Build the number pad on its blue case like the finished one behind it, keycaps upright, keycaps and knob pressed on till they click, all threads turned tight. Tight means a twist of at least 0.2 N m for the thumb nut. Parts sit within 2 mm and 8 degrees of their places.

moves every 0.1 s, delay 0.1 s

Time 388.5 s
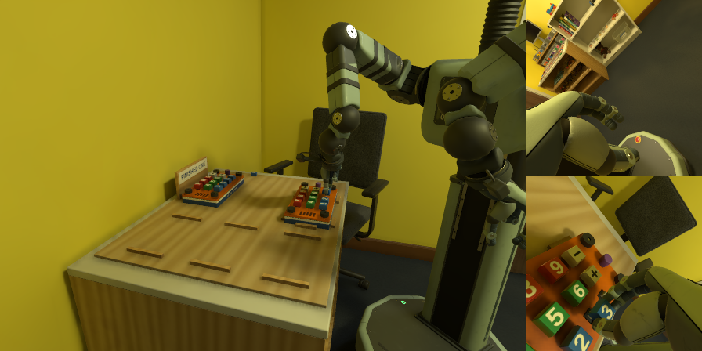C520 R548589471500600500531500595018t513522604i520554605m505553605r491536547e551482470 L606571364501600500400501504035t512485604i520437605m506437605r491466556e619473361

R501503503497499499500
R501504503496498499500
R501504503496498499500
R502504503497499500500
R502503501
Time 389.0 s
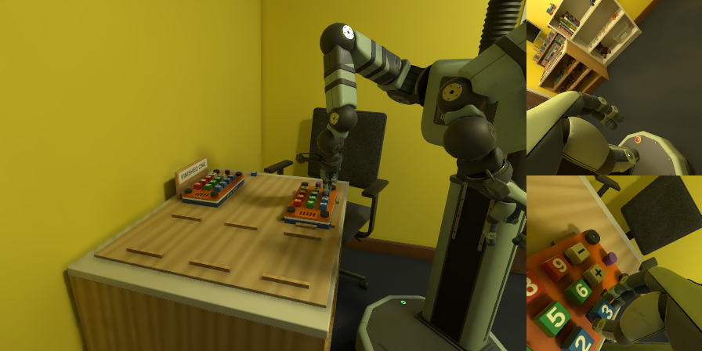C520 R548591472501600495529505596018t513522604i520554605m505553605r491536547e550483473 L606571364501600500400501504035t512485604i520437605m506437605r491466556e619473361

R501503500
R500503500
R501504500
R501505500
hold
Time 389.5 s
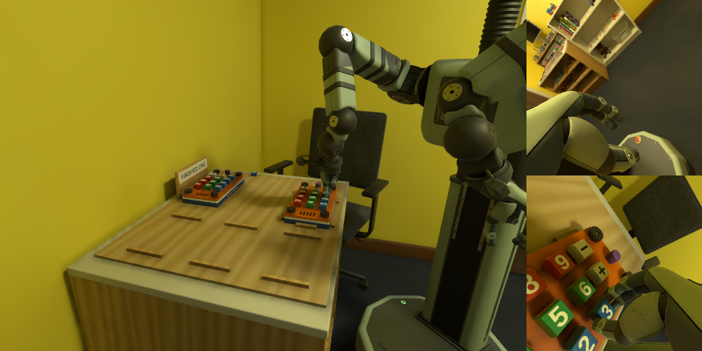C520 R549593472501600494529505596018t513522604i520554605m505553605r491536547e549484473 L606571364501600500400501504035t512485604i520437605m506437605r491466556e619473361

hold
Rt501520493
hold
hold
hold
hold
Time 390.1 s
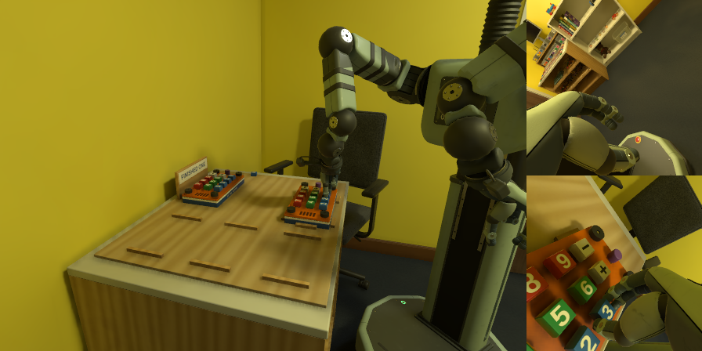C520 R549593472501600494529505596018t512522604i519554605m505553605r491536547e549485472 L606571364501600500400501504035t512485604i520437605m506437605r491466556e619473361

hold
R501505501500499500500t502524492i499490497m500489496
R501510501t503529488i499487495m500486494
R502511501t503530487i498486495
R501511501500500499500t504530487i498486495m499485493
R500511501
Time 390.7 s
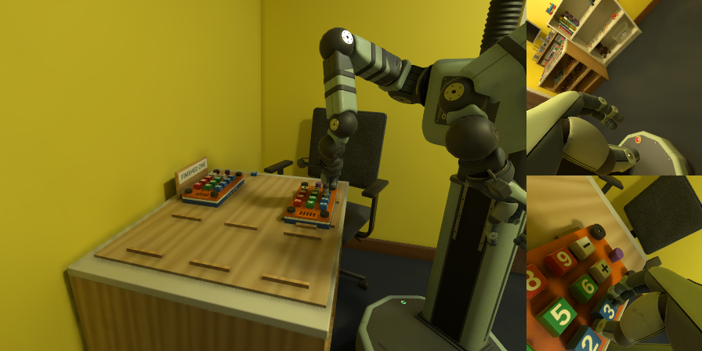C520 R549595472500600495528505596018t512522604i520553605m506552605r491536547e549486472 L607571363500600500400500504035t512485604i520437605m506437605r491466556e619473361

R501509501
R501503500
R501498500
R501498501
hold
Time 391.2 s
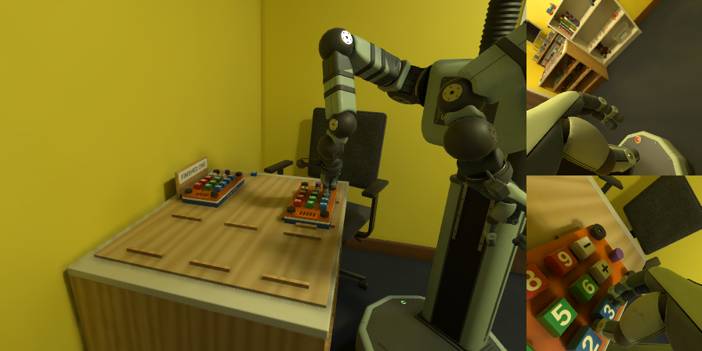C520 R549595472502600495528505596018t512522604i520553605m505552605r491536547e549486472 L606571364501600500400501504035t512485604i520437605m506437605r491466556e619473361

hold
hold
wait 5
R501500501500499500500t502516496i499493498m500492497
Rt500501500i500499500m500499500
Rt500499500i500501500m500501500
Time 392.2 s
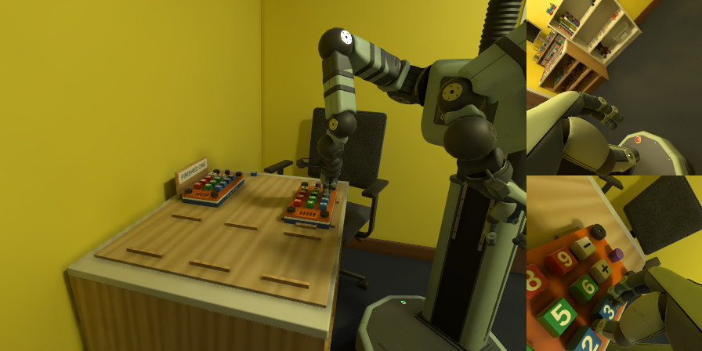C520 R549595472502600495527504596018t512521604i520553605m505552605r491536547e549485472 L606571364501600500400501504035t512485604i520437605m506437605r491466556e619473361

R501500501
R501499501t500501499i500501500m500501500
R501498501500501499500t500500499i500502500m500502500
R501496501t500497499i500505500m500505500
R501494501500500500500t500496500i500506500m500507500r500499504
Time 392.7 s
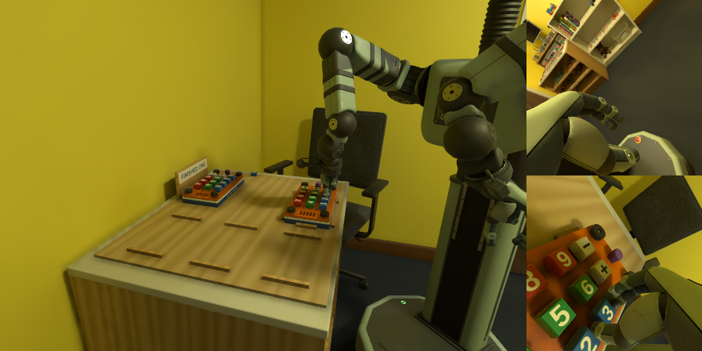C520 R549594472503600495528504596024t512518604i520555605m505554605r491536547e549485472 L606571364501600500400501504035t512485604i520437605m506437605r491466556e619473361

R501492501t500497500i500505500m500506500r500498505
R501490500t500500501i500503501r500498506
R500486500r500499504
R498483503500499500500i500501500r500500503
R490489514500495501500r500500502
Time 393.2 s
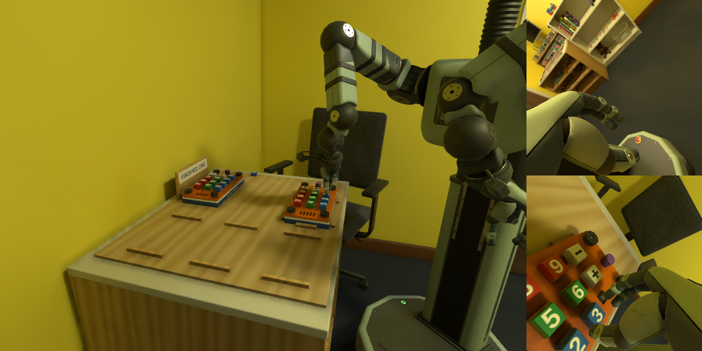C520 R549589472503600495527504596033t512516605i520561606m505561605r491534554e550481473 L606571364501600500400501504035t512485604i520437605m506437605r491466556e619473361

R480498527500489501500t500501500
R471503539501481500500
R466504546501475500500
R464504549500470501500
R464504549500467501500
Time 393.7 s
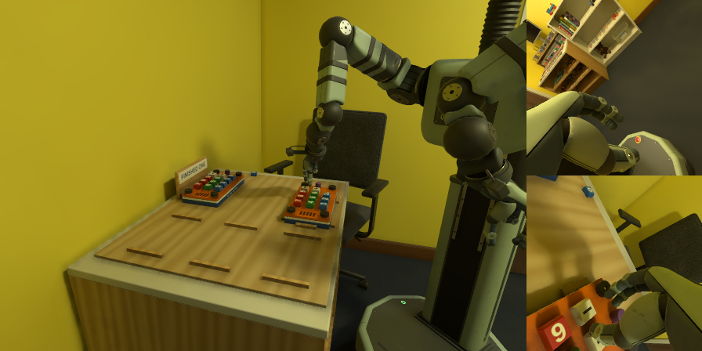C520 R535588490504600496496504600032t512516605i520561605m505561605r491534555e550478479 L606571364501600500400501504035t512485604i520437605m506437605r491466556e619473361

R463503549501464501500
R463503549501462502500
R464503549500461502500
R464504550500462502500
R463503550500463502500
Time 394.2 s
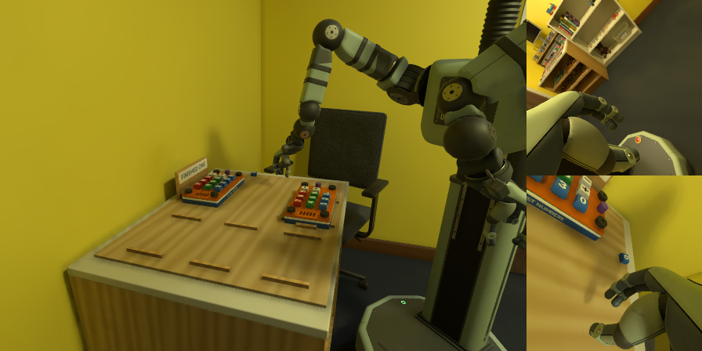C520 R514590517503600499433503575032t512516605i520561605m505561605r491534555e548477497 L606571364501600500400501504035t512485604i520437605m506437605r491466556e619473361

R462503550500465502500
R463503550500468502500
R465503547499472501500
R469502541499478501500
R475501533500485501500
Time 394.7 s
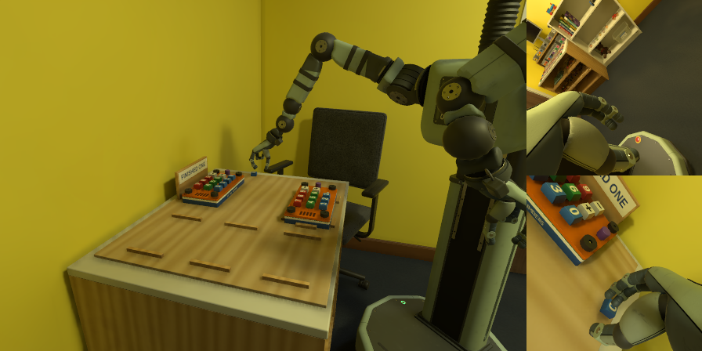C520 R494593543501600500403501525032t512516605i520561605m505561605r491534555e551483524 L606571364501600500400501504035t512485604i520437605m506437605r491466556e619473361

R487500519500492501500
hold
R501498499
R501498498500500500500
hold
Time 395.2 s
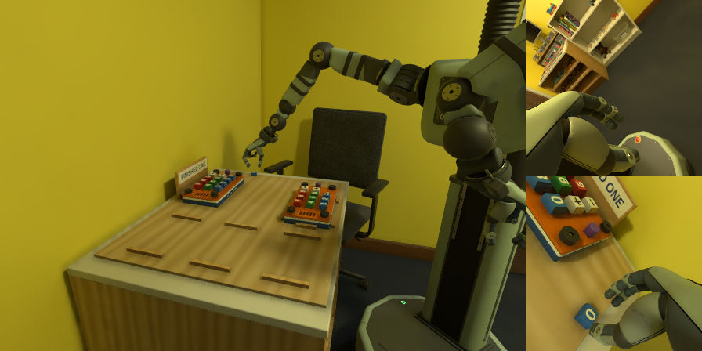C520 R489593550500600500401500515032t512517605i520561605m505561605r491534555e552489530 L606571364501600500400501504035t512485604i520437605m506437605r491466556e619473361

hold
hold
hold
hold
R502498498
hold
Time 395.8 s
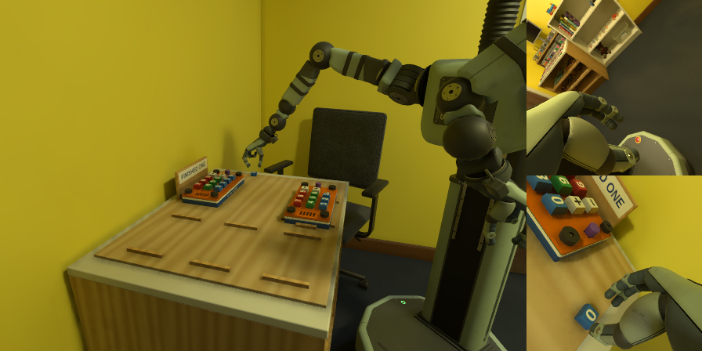C520 R489593550501600500401501515032t512517605i520561605m505561605r491534555e551489530 L606571364501600500400501504035t512485604i520437605m506437605r491466556e619473361

hold
hold
R501505501
R500512502
R500514501500500501500
R500513501
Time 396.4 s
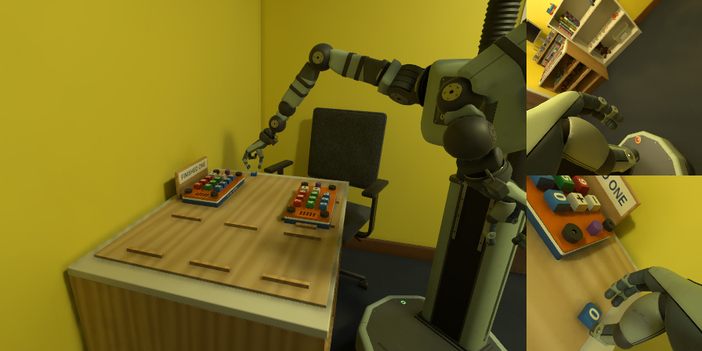C520 R489596550501600500401501515032t512517605i520561605m505561605r491534555e551492530 L606571364501600500400501504035t512485604i520437605m506437605r491466556e619473361

R501511500
R502508500
R502504500
hold
hold
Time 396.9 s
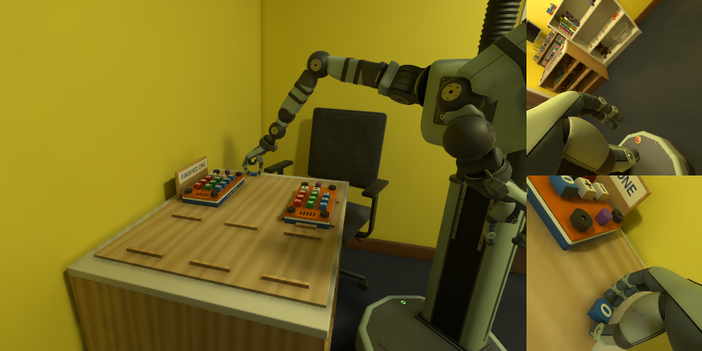C520 R489602550500600500401500515032t512517605i520561605m505561605r491534555e550497531 L606571364501600500400501504035t512485604i520437605m506437605r491466556e619473361

hold
Rt500504500i500497500m500497500
Rt500506500i500496500m500496500
Ri500496500m500496500
R501499499t500505500i500496500m500496500
Rt500505500i500496500m500496500
Rt500500499i500496500m500501500
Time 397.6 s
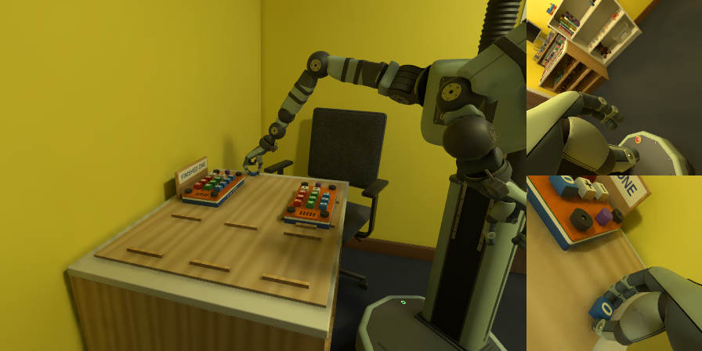C520 R489602550500600500401500515022t512522605i520557605m505557605r491534555e550497531 L606571364501600500400501504035t512485604i520437605m506437605r491466556e619473361

Rt501505499i500499500m500499500
Rt501513496i499496498m500495498r500500498
Rt502520494i499492498m500491497
R503497498t502519493i498491497r500500497
R509488491500503501500t502519494i499490497m500491497
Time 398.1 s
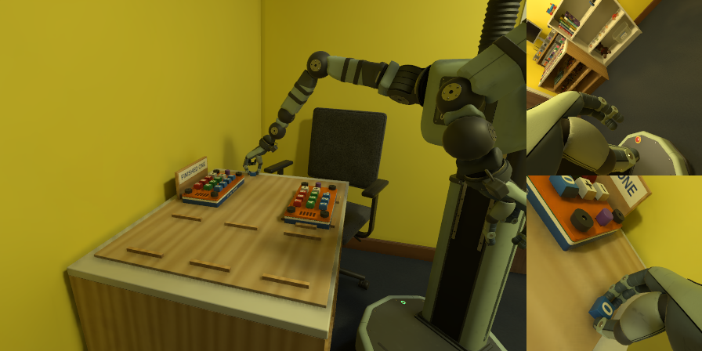C520 R488602550500600500401500515019t513524604i520556605m505556605r491534554e550497531 L606571364501600500400501504035t512485604i520437605m506437605r491466556e619473361

R517478481500508501500r500500498
R529478467500516500500i499490497r500500498
R539484457500524499500r500500498
R543487453500530499500
R542489454500534500500r500501498
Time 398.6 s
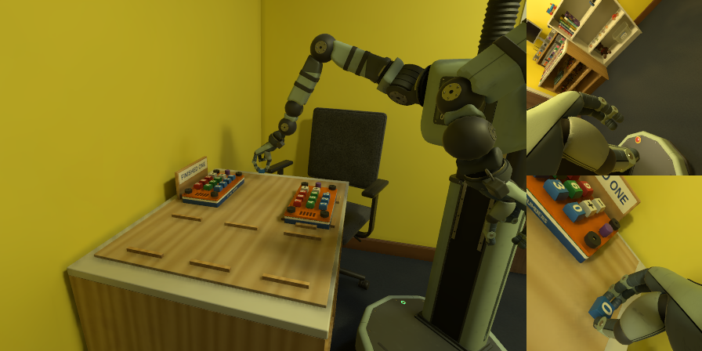C520 R500594537500600499407500537018t513525604i520556605m506556605r491534550e551482523 L606571364501600500400501504035t512485604i520437605m506437605r491466556e619473361

R540490455500536500500
R540491455500537499500
R542490455501539499500m499491496r500501498
R544490454501542500500
R545490452500542500500
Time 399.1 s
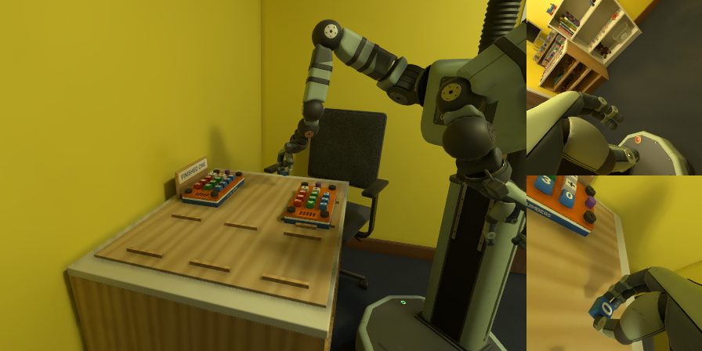C520 R522588513500600499450501587018t513525604i520556605m505556605r491535548e549476497 L606571364501600500400501504035t512485604i520437605m506437605r491466556e619473361

R545490452500540499500
R544491452500536499500
R543493452500532499500
R537504460499524499500
R526518472499516499500
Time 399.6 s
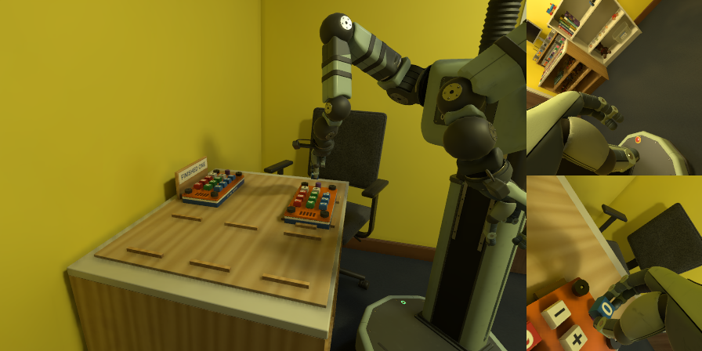C520 R545583488499600500517500599018t513525604i520556605m505556605r491536547e551475481 L606571364501600500400501504035t512485604i520437605m506437605r491466556e619473361

R515518484499509499500
R506509493
R502502499
hold
hold
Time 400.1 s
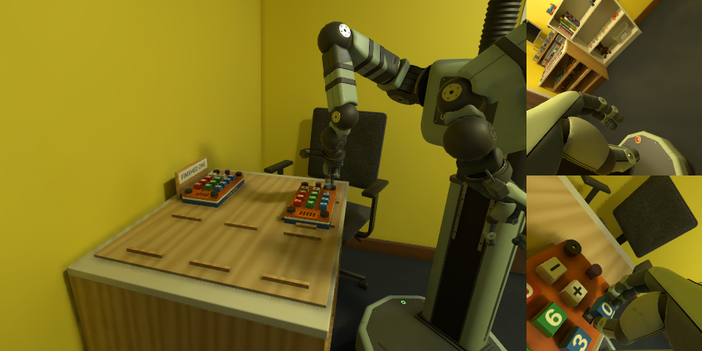C520 R552589480500600500532500595018t513525604i520556605m505556605r491536547e549481477 L606571364501600500400501504035t512485604i520437605m506437605r491466556e619473361

hold
hold
R500500501
hold
R500500501
hold
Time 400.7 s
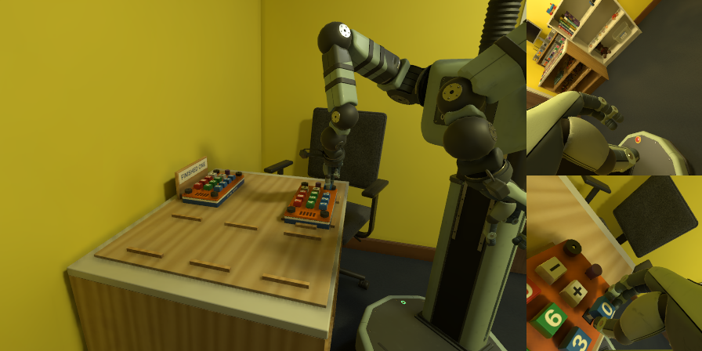C520 R552589480500600500532501595018t513525604i520556605m505556605r491536547e549481477 L606571364501600500400501504035t512485604i520437605m506437605r491466556e619473361

hold
R501500500
R502502500499500500500
R502504500498500499500
R501505501498501499500
R501505501498501500500
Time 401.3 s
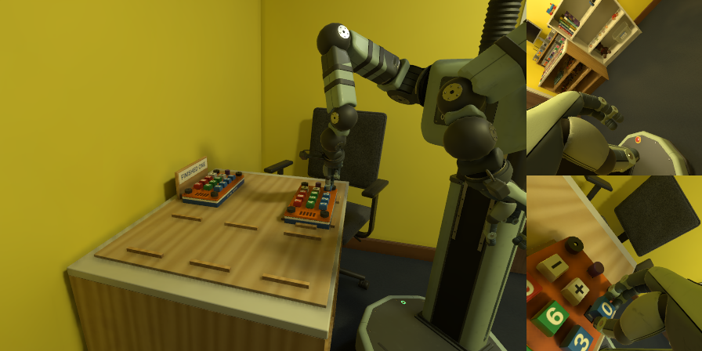C520 R552591480501600498532502595018t513525604i520556605m505556605r491536547e549482477 L606571364501600500400501504035t512485604i520437605m506437605r491466556e619473361

R501505500
R501505500
R501505500
R501504500
hold
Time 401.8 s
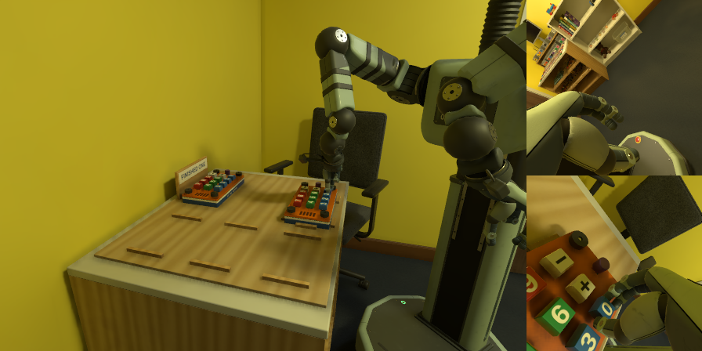C520 R552594480501600497532503595018t513524604i520556605m505556605r491536547e548484478 L606571364501600500400501504035t512485604i520437605m506437605r491466556e619473361

hold
R501505501t502526489i498486495m500488495
R501510501499499499500t503528488i498485495m500487495r500501500
R501511501t503529488
R501512501t504529487i498486496
hold
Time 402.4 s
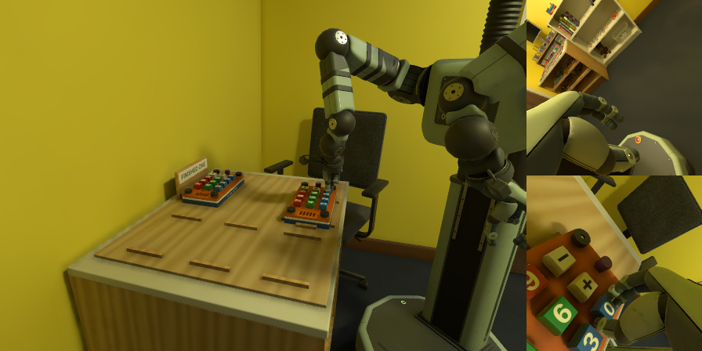C520 R552595480501600496532503595018t512524604i520555604m505555604r491536547e547486477 L607571363500600500400500504035t512485604i520437605m506437605r491466556e619473361

R501508500
R501503500i498487496
R501499500
R501498501
Rm499487495
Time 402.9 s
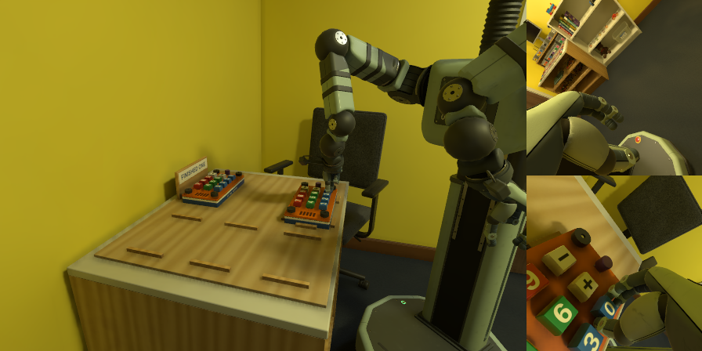C520 R552595480501600496532503595018t512524604i520555605m505555604r491537547e547485477 L606571363501600500400501504035t512485604i520437605m506437605r491466556e619473361

hold
hold
hold
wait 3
Rt501516495i499493498m500493498 L495499497500512500500
R502500501500499500500t500501500i500499500m500499500 L490498493500526500500
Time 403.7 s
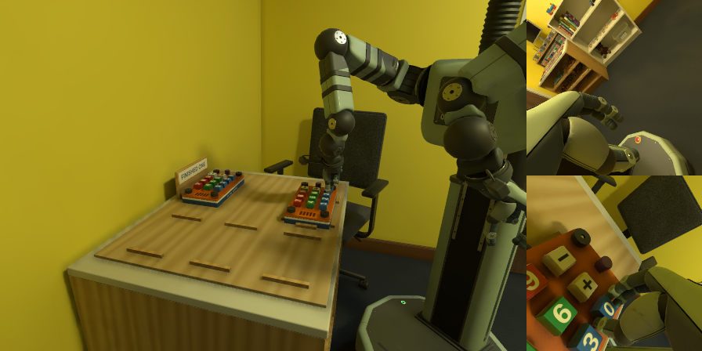C520 R552595480501600496532503595018t512524604i520555605m505555604r491537547e547485478 L606571364501600500400501504035t512485604i520437605m506437605r491466556e619473361

Rt500499500i500501500m500501500 L487497492499536501500
R501500501 L487497492499541501500
Rt500501499i500501500m500502500 L488497491499544500500
R501498500500501500500t500500499i500502500 L489498492499546500500
R501496500t500496499i500505500m500506500 L489498492499546501500
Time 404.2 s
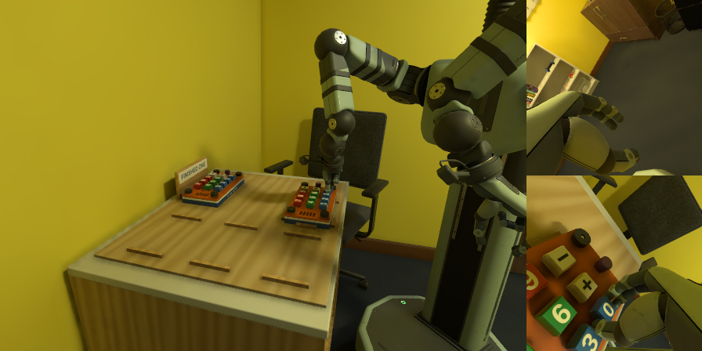C520 R552595480502600496531503595022t513521604i520556605m505556604r491537547e547485477 L599570359501600500424501565035t512485604i520437605m506437605r491466556e614468373

R501494500t500493500i500507500m500509500r500499504 L489498493500545501500e508490502
R501492500t500493500i500505500m500507500 L490498493500545501500e512491495
R500489500t500494501m500503501r500499504 L490498492499545501500e515492489
R500485500t500495501m500499501r500499504 L489497491499545501500
R499482499500498500500t500499500r500499504 L488497491499546500500
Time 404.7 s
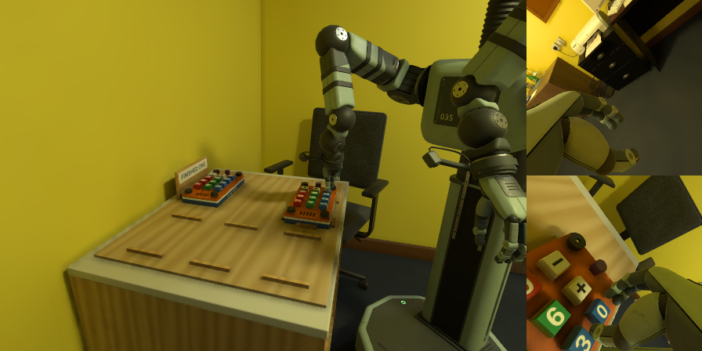C520 R552591480502600496532503595036t513515604i520563605m505564605r491535551e548482479 L593569355500600500500500600035t512485604i520437605m506437605r491466556e620462374

R493484494500487500500t500502500m500499500r500499503 L488497490499545500500
R486486488500474500500t500503500r500499502 L488497490499542501500
R482487484500464501500e515488476 L488497489499537501500
R481487484500456501500e517487478 L489497489499532500500
R482488486500453501500e518486482 L493497494499520500500
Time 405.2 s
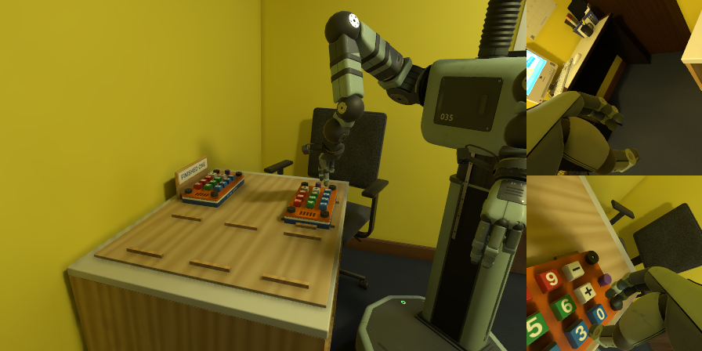C520 R547583476503600497498503600035t513515604i520563605m505563605r491534555e554475473 L586568350500600500571500571035t512485604i520437605m506437605r491466556e640462355

R482488487500452501500e516486489 Le507503495
R483489488500452501500
R483489489499451501500
R483489488499451501500 L500500501
R483488487499452501500
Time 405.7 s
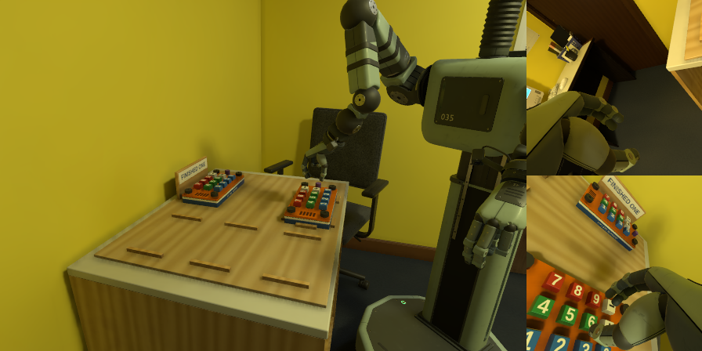C520 R537577468502600500420502560035t513515604i520563605m505563605r491534555e562466470 L584568348500600500582501557035t512485604i520437605m506437605r491466556e647464351

R483488487499455501500
R483488489499459501500
R482488489500462501500
R481487488500465501500
R485489490499474501500
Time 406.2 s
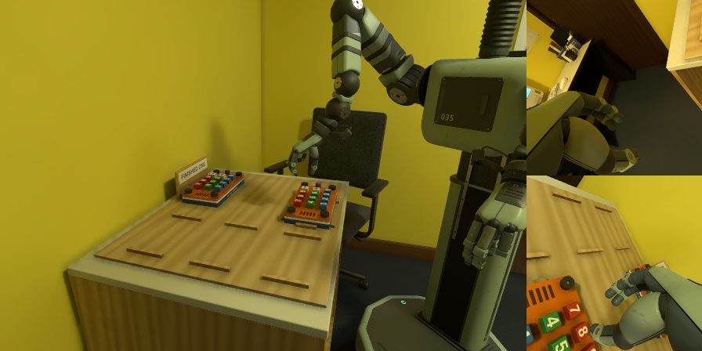C520 R528571461501600500401501483035t513515604i520563605m505563605r491534555e559462495 L584568348500600500582500557035t512485604i520437605m506437605r491466556e647464351

R493494495499487501500
hold
hold
hold
hold
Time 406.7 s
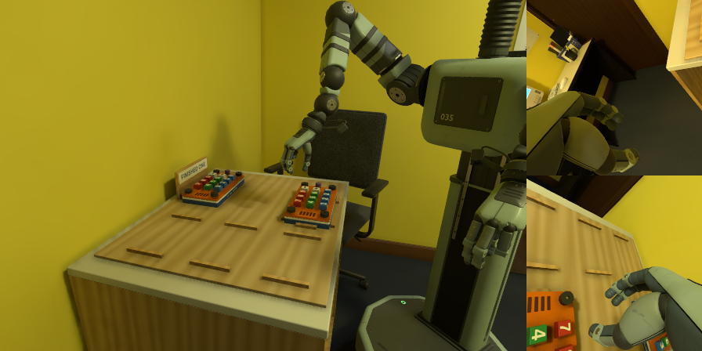C520 R523568458500600499408500460035t513515604i520563605m505563605r491534555e559463507 L584568348500600500582500557035t512485604i520437605m506437605r491466556e646464351

hold
L501499503
hold
hold
hold
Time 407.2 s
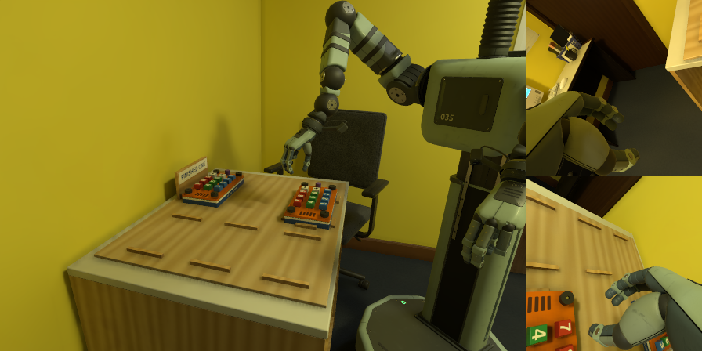C520 R523568458500600499408500460035t513515604i520563605m505563605r491534555e559463507 L584568348500600500582500557035t512485604i520437605m506437605r491466556e646464351

hold
hold
hold
hold
hold
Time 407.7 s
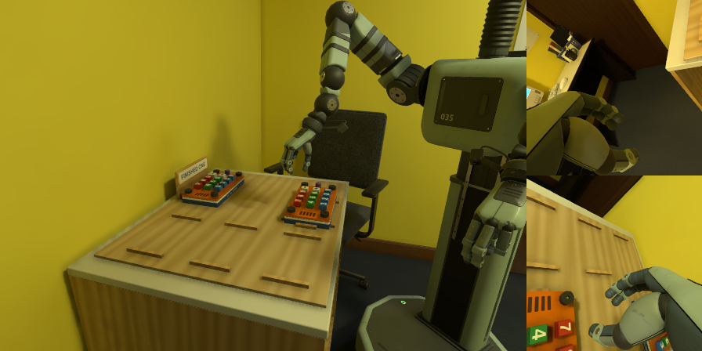C520 R523568458500600499408500460035t513515604i520563605m505563605r491534555e559463507 L584568348500600500582500557035t512485604i520437605m506437605r491466556e646464351

hold
hold
hold
hold
hold
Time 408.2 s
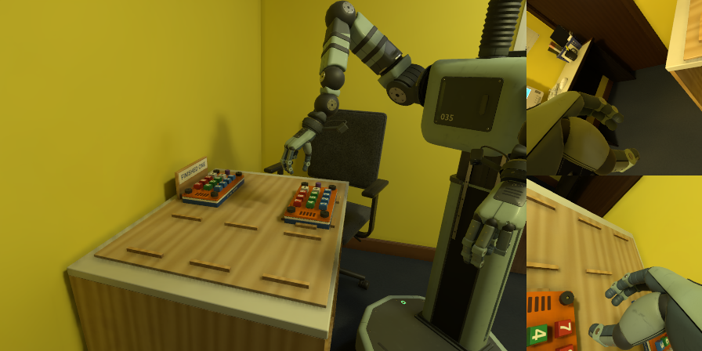C520 R523568458500600499408500460035t513515604i520563605m505563605r491534555e559463507 L584568348500600500582500557035t512485604i520437605m506437605r491466556e646464351

done
